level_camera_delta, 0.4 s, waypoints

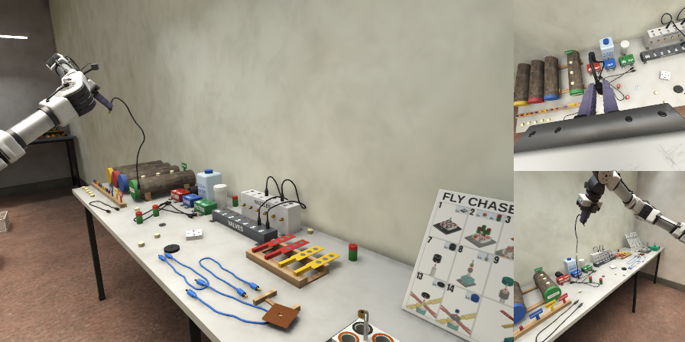R -617 10 1407, 56 71 43, 61 0 -79, 13. Base. Camera 504, -1 22 98, 100 4 0

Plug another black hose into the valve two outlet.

R499498500500500500487 B500500500
